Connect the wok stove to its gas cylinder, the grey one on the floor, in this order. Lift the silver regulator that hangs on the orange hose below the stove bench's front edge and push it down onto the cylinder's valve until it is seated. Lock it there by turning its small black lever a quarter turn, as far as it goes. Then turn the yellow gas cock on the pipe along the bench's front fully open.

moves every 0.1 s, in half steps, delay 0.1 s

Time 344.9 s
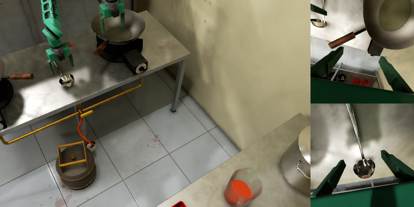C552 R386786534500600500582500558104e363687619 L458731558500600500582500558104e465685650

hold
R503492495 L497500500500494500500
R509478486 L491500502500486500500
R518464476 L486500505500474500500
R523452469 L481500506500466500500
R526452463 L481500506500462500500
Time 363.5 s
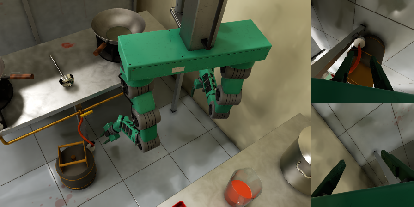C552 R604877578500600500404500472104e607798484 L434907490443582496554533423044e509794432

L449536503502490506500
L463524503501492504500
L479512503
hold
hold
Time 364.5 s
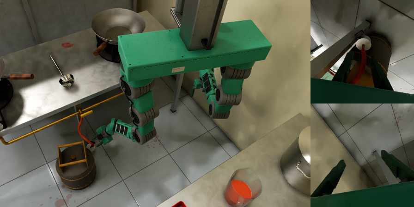C552 R604877577500600500404500472104e607798484 L423917490441580494557536426042e503798445

L465548494499500499500
L466544495
L473536497
L479530497
L486522499
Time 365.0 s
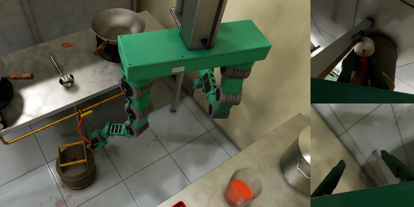C552 R604877577500600500404500472104e607798484 L414928489441581493557535426034e494800456

L490516498
hold
hold
L500500500
hold
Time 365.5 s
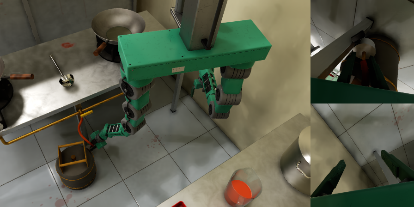C552 R604877577500600500404500472104e607798484 L414929489441581493557535426034e491800458

hold
L500500500501500499466
hold
L500500500500500500500
hold
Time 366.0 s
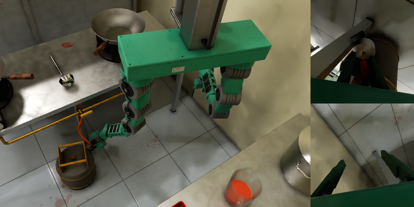C552 R604877577500600500404500472104e607798484 L414930489442581493557535426031e491800458

hold
hold
hold
hold
hold
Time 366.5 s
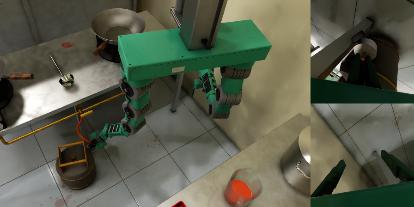C552 R604877577500600500404500472104e607798484 L414929489441581493557535426013e491800458

hold
hold
hold
hold
hold
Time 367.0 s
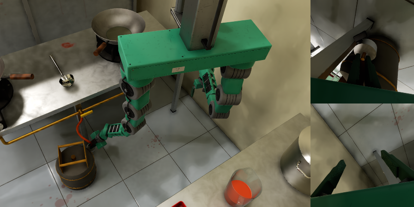C552 R604877577500600500404500472104e607798484 L414930489441581494557536426013e491800458

hold
hold
hold
hold
hold
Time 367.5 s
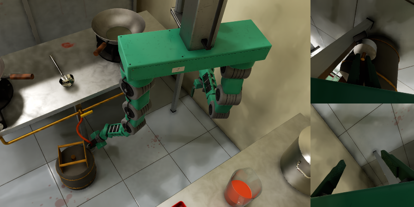C552 R604877577500600500404500472104e607798484 L414929489441581494557536426013e491800458

hold
hold
hold
hold
hold
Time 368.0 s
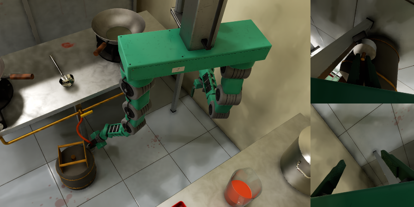C552 R604877577500600500404500472104e607798484 L414929489441581494557536426013e491800458

hold
hold
hold
hold
hold
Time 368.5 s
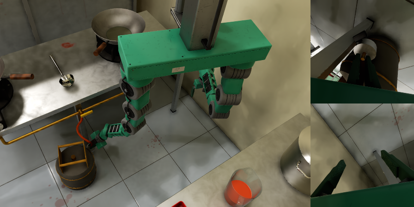C552 R604877578500600500404500472104e607798484 L414929489441581494557536426013e491800458

hold
hold
hold
hold
hold
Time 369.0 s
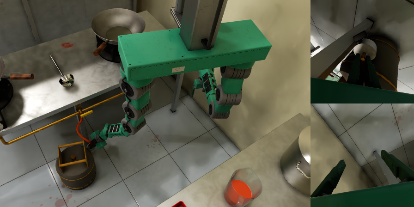C552 R604877577500600500404500472104e607798484 L414930489441581494557536426013e491800458

hold
hold
hold
hold
hold
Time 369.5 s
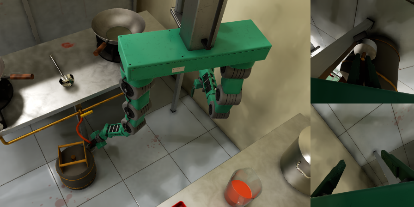C552 R604877578500600500404500472104e607798484 L414929489441581494557536426013e491800458

hold
hold
hold
hold
hold
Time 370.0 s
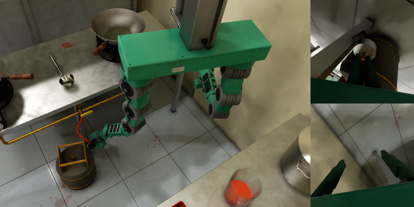C552 R604877578500600500404500472104e607798484 L414929489441581494557536426013e491800458

hold
hold
hold
hold
hold
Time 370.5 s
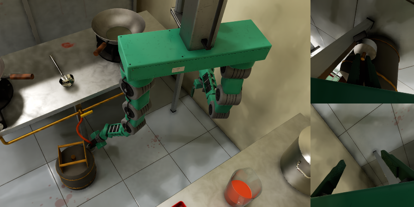C552 R604877577500600500404500472104e607798484 L414929489441581494557536426013e491800458

hold
hold
hold
hold
hold
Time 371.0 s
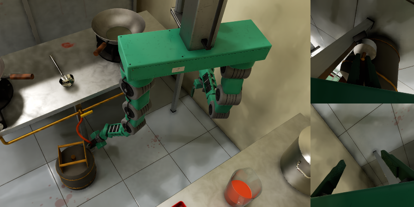C552 R604877578500600500404500472104e607798484 L414929489441581494557536426013e491800458

hold
hold
hold
hold
hold
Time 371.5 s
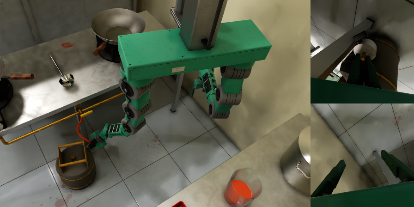C552 R604877577500600500404500472104e607798484 L414930489441581494557536426013e491800458

hold
hold
hold
hold
hold
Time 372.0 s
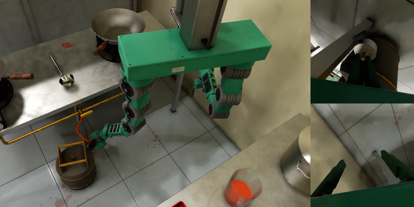C552 R604877578500600500404500472104e607798484 L414929489441581494557536426013e491800458

hold
hold
hold
hold
hold
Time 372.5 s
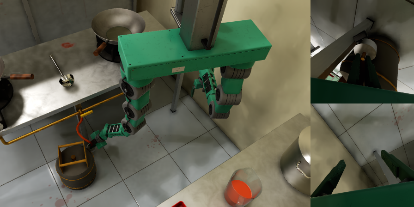C552 R604877578500600500404500472104e607798484 L414930489441581494557536426013e491800458

hold
hold
hold
hold
hold
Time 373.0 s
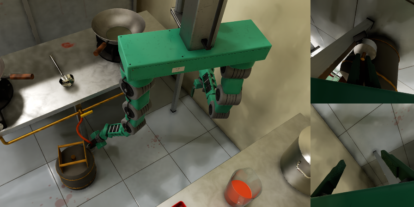C552 R604877578500600500404500472104e607798484 L414929489441581494557536426013e491800458

hold
hold
hold
hold
hold
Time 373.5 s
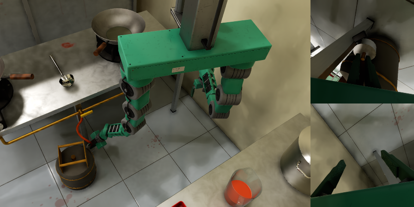C552 R604877578500600500404500472104e607798484 L414929489441581494557536426013e491800458

hold
hold
hold
hold
hold
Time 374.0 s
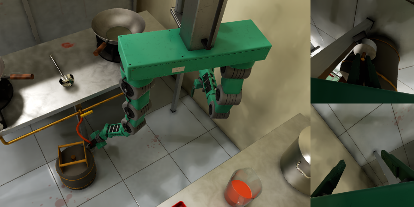C552 R604877578500600500404500472104e607798484 L414929489441581494557536426013e491800458

hold
hold
hold
hold
hold
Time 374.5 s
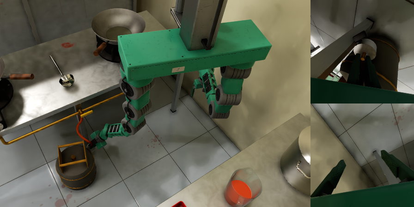C552 R604877578500600500404500472104e607798484 L414929489441581494557536426013e491800458

hold
hold
hold
hold
hold
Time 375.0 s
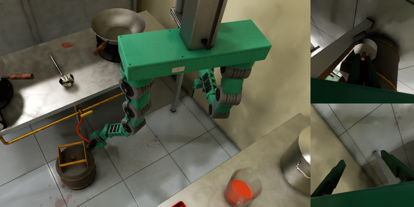C552 R604877577500600500404500472104e607798484 L414929489441581494557536426013e491800458

hold
hold
hold
hold
hold
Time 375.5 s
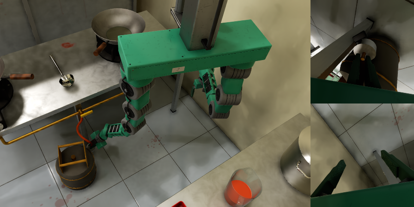C552 R604877578500600500404500472104e607798484 L414930489441581494557536426013e491800458

hold
hold
hold
hold
L508480503499508499500
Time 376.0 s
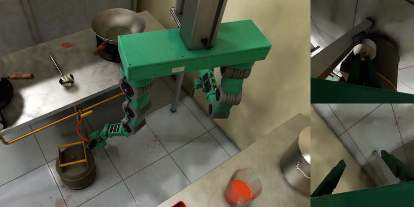C552 R604877577500600500404500472104e607798484 L414930489441581494557536426013e491800458

L518456508497518497500
L526430509496530496500
L529416509496536493500
L522406513498540494500
L515404514498542494500
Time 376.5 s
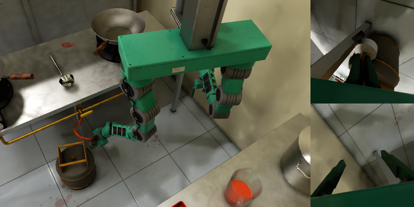C552 R605877577500600500404500472104e607798484 L421914490445583505540532414012e509797443

L511404512498542494500
L511404506498540494500e567472476
L503414492496540493500e561476497
L490420477495540494500e554482522
L469422466496540496500
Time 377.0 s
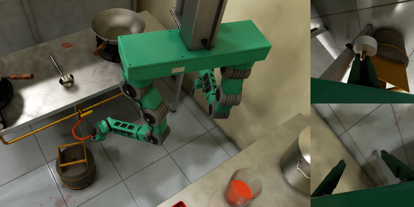C552 R604877577500600500404500472104e607798484 L423892489453586520509527404012e525790439

L457428455493540495500
L449432449493540495500
L449440446493540495500
L445464444493540495500
L440492444492540497500
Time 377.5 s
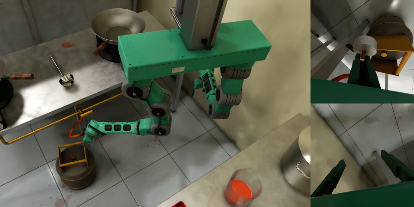C552 R604877577500600500404500472104e607798484 L412878477465589529478522405012e524791453

L432514445492542497500
L432522445493540498500
L438522451493536498500
L449518457493530498500
L461514468496524498500
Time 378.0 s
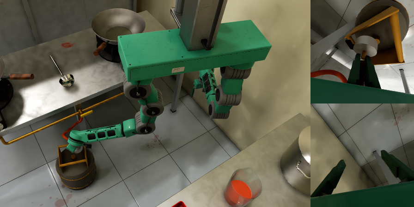C552 R604877577500600500404500472104e607798484 L398883464476591533450517415012e502797456

L473510479496516498500
L484504488497508500500
hold
hold
hold
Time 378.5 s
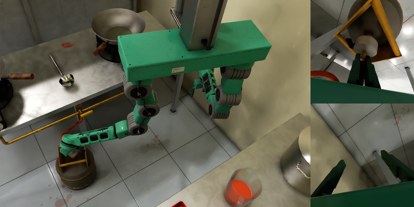C552 R604877577500600500404500472104e607798484 L394884461479592533444516419012e496797455

hold
hold
L496498501
L497498503
hold
hold
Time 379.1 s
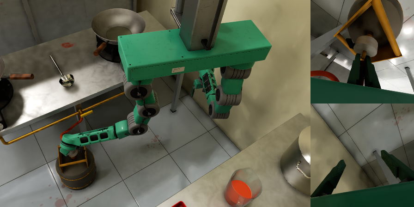C552 R604877577500600500404500472104e607798484 L394884461479592533444516419012e496797455

hold
L496504501504500507500
L493508504507500517500
L494514505511500528500
L496516504511500530500
L497524503510500526500
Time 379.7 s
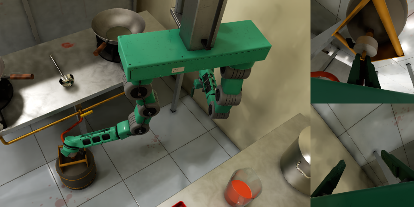C552 R604877577500600500404500472104e607798484 L393886462467586538441513420012e500797456

L494528500506498519500
L494528500
L494524500
L499514501500500500500
L499506501
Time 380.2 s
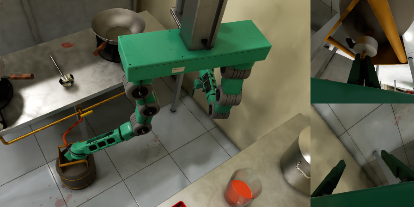C552 R604877577500600500404500472104e607798484 L392893462458581541441510420012e500798456

hold
hold
hold
L501500501
L501504501
L501508501
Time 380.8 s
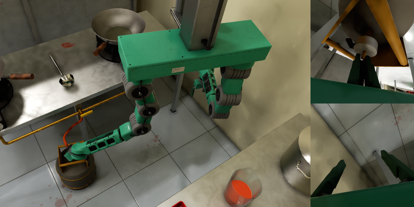C552 R604877577500600500404500472104e607798484 L393894462458581542441510420012e500798456

L500508500
L499504501
L497504500
hold
L500504500500500500500
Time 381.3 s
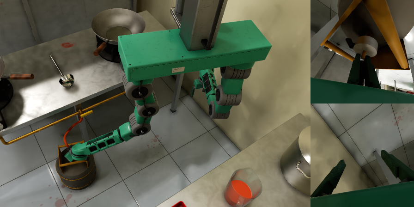C552 R604877577500600500404500472104e607798484 L392895462458581542441510420012e499798456

L500504500
hold
L500504500500500500500
hold
hold
L500500500
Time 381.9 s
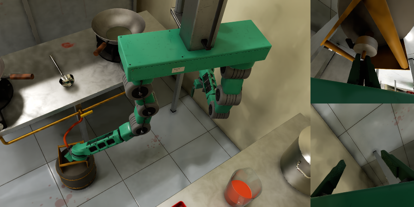C552 R604877577500600500404500472104e607798484 L392895462458580542440511420012e499798456

L500496500
L500494500
hold
hold
hold
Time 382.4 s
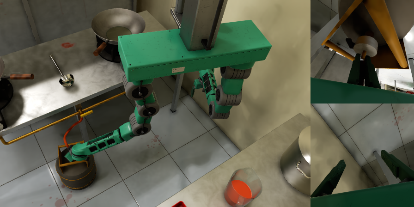C552 R604877577500600500404500472104e607798484 L393895462458580542440510420012e500798456

L499490501
L499480501
L499478501
L499486501
L497496500
L497506500
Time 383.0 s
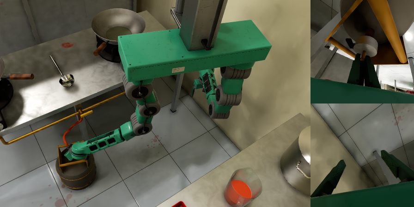C552 R604877577500600500404500472104e607798484 L393891462458580542440510420012e501798457

L497514500
L499516501
L499514501
L500510500
L500508500
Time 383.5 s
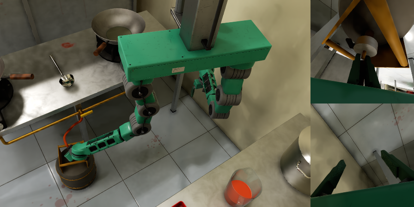C552 R604877577500600500404500472104e607798484 L393895462458580542440511420012e499798456

L500506500
L499506501
L500508500
hold
hold
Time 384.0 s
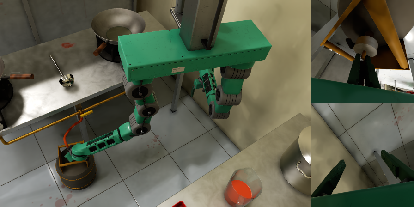C552 R604877577500600500404500472104e607798484 L393895462458580542440510420012e499798456

hold
L501504501
L500498500
hold
L499498501
hold
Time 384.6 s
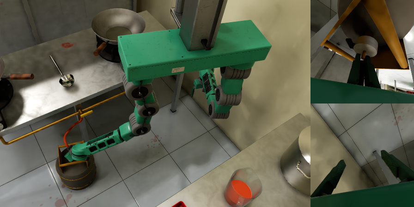C552 R604877577500600500404500472104e607799484 L393895462458580542440510420012e499798456

hold
hold
L499494501
hold
L499492501
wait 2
L499498501500500500540
L497500500500500500540
L497500500500500500540
L497500500500500500540
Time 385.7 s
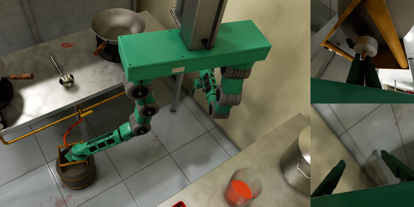C552 R604877577500600500404500472104e607798484 L392895462458580542440510420020e499798456

L500500500500500500540
L504498499499500499540
L510500494496504498539
L516502488492508497500
L515504487488516495500
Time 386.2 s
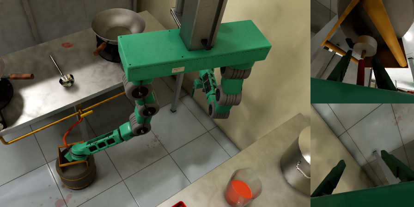C552 R604877577500600500404500472104e607798484 L394895461459582541439508422064e500798457

L513504491483522493500
L506504498481522493500
L503504500482520495500
L501504501486516496500
L501502501489512496500
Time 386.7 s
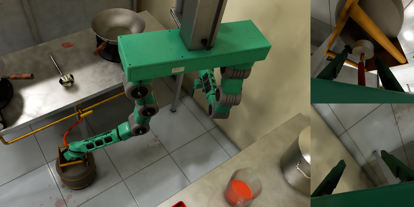C552 R604877577500600500404500472104e607798484 L395896460469589534426501432076e498798456

L501502501
hold
hold
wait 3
L501500499
hold
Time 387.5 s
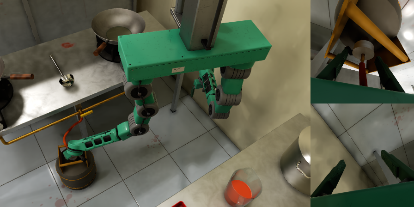C552 R604877577500600500404500472104e607798484 L396896460471590533425500434076e497798456

L503500500
hold
hold
hold
L504510499500498500500
L510518499500494500500
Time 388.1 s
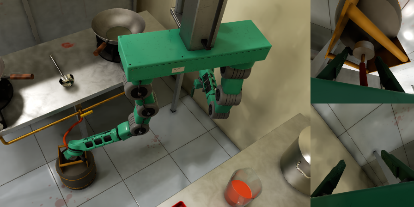C552 R604877577500600500404500472104e607798484 L396897460471590532425500434076e498798456

L513522499
L507520499
L504522499
L499518501
L496518501
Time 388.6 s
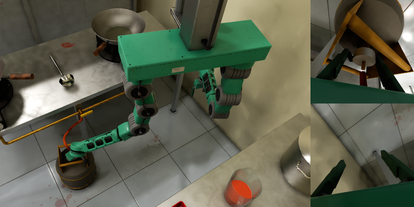C552 R604877577500600500404500472104e607798484 L397901460470590532426500432076e497798456

L494518502
L491516502
L487514503
L484512506
L481510506
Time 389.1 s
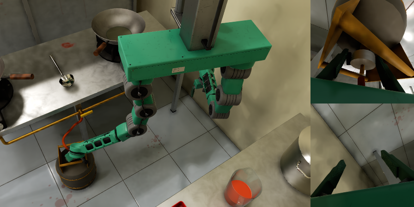C552 R604877577500600500404500472104e607798484 L396904460470590533426500433076e494799455

L477506507
L475504508
L475502508
L474500507
L473500508
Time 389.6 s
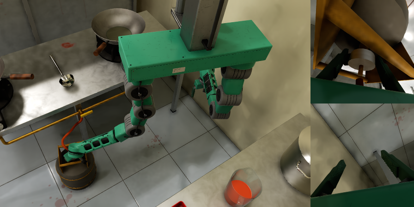C552 R605877577500600500404500472104e607798484 L394905460471590533426500433076e491799454

hold
L473498508
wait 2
L478498506
L486498505
L491498502
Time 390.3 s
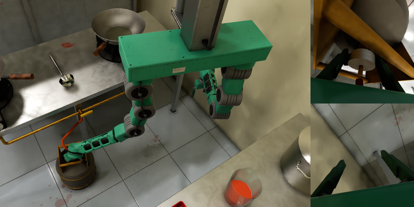C552 R605877577500600500404500472104e607798484 L394905460471590533425500433076e492799455

L499498501
L501500501
L504502499
L507504499
L507502499
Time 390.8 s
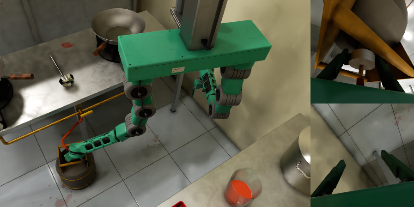C552 R604877577500600500404500472104e607798484 L395904460469589532426499432076e494799455

L509494498
L509482495
L506464489
L504448486
L517436477
